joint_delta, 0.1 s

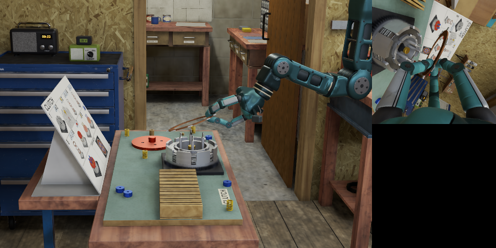R joints -18 -4 115 -1 -80 20, 528 103 184, 94 5 -35, 35 -15 92, 0, tips 0 -10 152, 5 3 151, -5 3 151. Torso joints 836. Base. Camera 581 1654 597, 1 -96 -27, -100 -2 2

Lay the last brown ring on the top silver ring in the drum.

R549473490483537385540t500531478i466480466m533481467
